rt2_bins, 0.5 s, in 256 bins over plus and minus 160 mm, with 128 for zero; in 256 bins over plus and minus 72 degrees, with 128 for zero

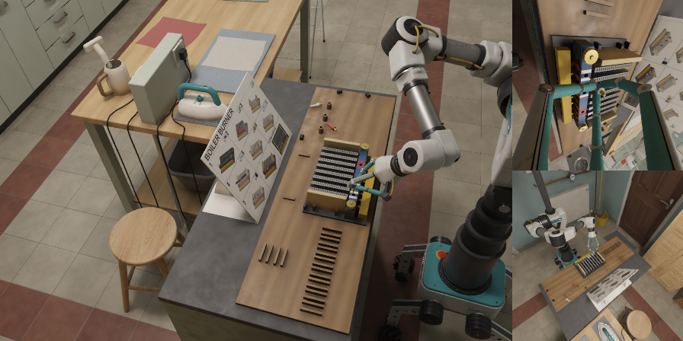R 435 184 125, 53 -22 -82, 75 -31 58, 10, tips 0 -10 197, 12 4 198, -12 4 198. Base. Camera 321 1095 1202, 29 -60 -74, -93 -36 -7

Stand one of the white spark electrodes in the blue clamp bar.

0 128 128 128 128 128 128 255 128 128 128 128 128 128 128 129 128 128 128 128
